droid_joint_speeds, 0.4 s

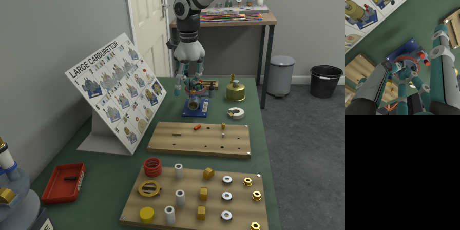R joints 15 45 79 0 56 148, 672 -167 108, 0 0 -100, -96 -29 0, 3, tips 0 -11 146, 100 -32 140, 5 7 147, -6 7 147, -98 -32 140. Torso joints 704. Base. Camera 298 615 492, 44 -74 -51, -88 -47 -7

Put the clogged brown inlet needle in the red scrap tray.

[0.00, -0.02, 0.00, 0.00, 0.03, 0.00, 1.00, 0.000, -0.003, 0.000, 0.001, -0.001, -0.003, 0.003, 0.003, 0.003, 0.000, 0.000, 0.002, 0.011, 0.004, 0.004, 0.000, 0.000, 0.000, 0.000]
